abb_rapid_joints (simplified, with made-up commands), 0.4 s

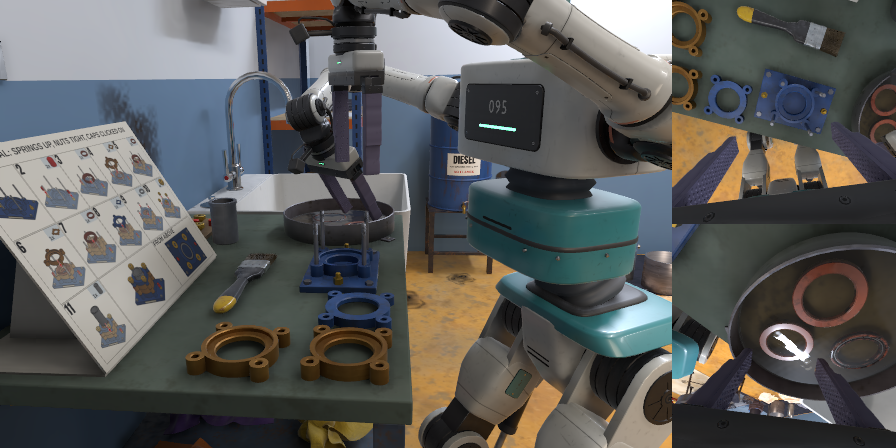R joints 119 56 -124 118 -62 102 33, 271 -311 52, -50 -20 -84, 37 -93 0, 87. L joints 118 2 -85 84 -63 98 -95, 369 -60 203, 0 0 -100, 0 -100 0, 128. Torso joints 303. Base. Camera 648 726 331, -28 -92 -27, -95 30 -2
T_ROB_R: MoveAbsJ [119.0,56.2,-124.2,118.0,-62.4,101.6,33.4], v10, fine, tool0;
T_ROB_R: g_MoveTo 86.7;
T_ROB_L: MoveAbsJ [117.5,2.0,-85.2,84.0,-63.0,97.9,-94.9], v10, fine, tool0;
T_ROB_L: g_MoveTo 128.0;
Set_torso [302.6];
Set_base [0.0,0.0,0.0];

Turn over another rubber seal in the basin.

T_ROB_R: MoveAbsJ [117.3,56.3,-124.7,118.1,-64.1,100.0,33.3], v40, fine, tool0;
T_ROB_L: MoveAbsJ [117.5,2.0,-85.2,83.9,-63.0,97.9,-95.0], v10, fine, tool0;
Set_base [0.0,-0.1,0.0];
